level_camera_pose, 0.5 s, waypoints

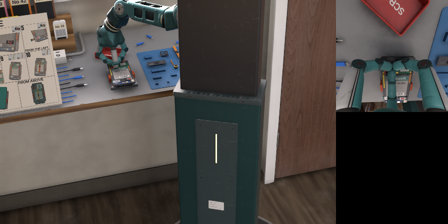R -235 955 1760, 2 100 6, 96 0 -28, 4, tips 0 -9 136, 9 5 137, -9 5 137. Base. Camera 979, -3 55 83, 100 5 0
R441739690502600506596500472004t500500500i500500500m500500500 B500500500

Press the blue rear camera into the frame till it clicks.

R441739690502600505596500472011t500496500i504503500m496502500
